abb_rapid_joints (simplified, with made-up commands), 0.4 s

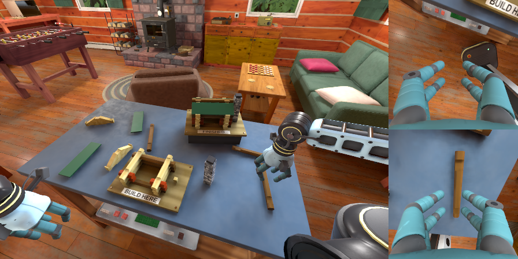R joints 66 105 -80 131 -94 76 -33, 308 -398 80, 0 0 -100, -49 -87 0, 31, tips 19 -23 131, 19 23 131, -19 23 131, -19 -23 131. L joints 86 70 -84 127 -90 92 -55, 380 243 140, 0 0 -100, -37 -93 0, 31, tips 18 24 131, 19 -23 131, -19 -24 131, -19 24 131. Torso joints 664. Base. Head -23 42. Camera 129 -33 571, 68 -29 -67, -39 -92 0
T_ROB_R: MoveAbsJ [66.4,104.9,-80.0,131.2,-94.0,76.4,-33.2], v10, fine, tool0;
T_ROB_R: g_MoveTo 30.6;
T_ROB_R: Set_thumb [18.7,-23.5,131.4];
T_ROB_R: Set_index [18.6,23.3,131.3];
T_ROB_R: Set_middle [-18.6,23.2,131.1];
T_ROB_R: Set_ring [-18.6,-23.5,131.3];
T_ROB_L: MoveAbsJ [85.7,70.0,-83.8,127.4,-90.0,92.4,-54.6], v10, fine, tool0;
T_ROB_L: g_MoveTo 31.2;
T_ROB_L: Set_thumb [18.5,23.9,131.3];
T_ROB_L: Set_index [18.6,-23.5,131.0];
T_ROB_L: Set_middle [-18.6,-23.9,130.9];
T_ROB_L: Set_ring [-18.6,23.7,130.6];
Set_torso [664.4];
Set_base [0.0,0.0,0.0];
Set_head [-23.0,41.9];

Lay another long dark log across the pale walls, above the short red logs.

T_ROB_R: MoveAbsJ [64.3,105.9,-82.3,130.1,-96.1,72.7,-33.8], v60, fine, tool0;
T_ROB_R: g_MoveTo 30.7;
T_ROB_R: Set_thumb [18.7,-23.0,131.0];
T_ROB_R: Set_index [18.6,23.6,131.4];
T_ROB_R: Set_middle [-18.6,23.8,131.6];
T_ROB_R: Set_ring [-18.6,-23.9,131.5];
T_ROB_L: g_MoveTo 31.4;
T_ROB_L: Set_thumb [18.5,24.0,130.9];
T_ROB_L: Set_index [18.6,-23.8,130.6];
T_ROB_L: Set_middle [-18.6,-23.6,130.8];
T_ROB_L: Set_ring [-18.6,24.6,130.6];
Set_base [0.1,-0.2,0.0];
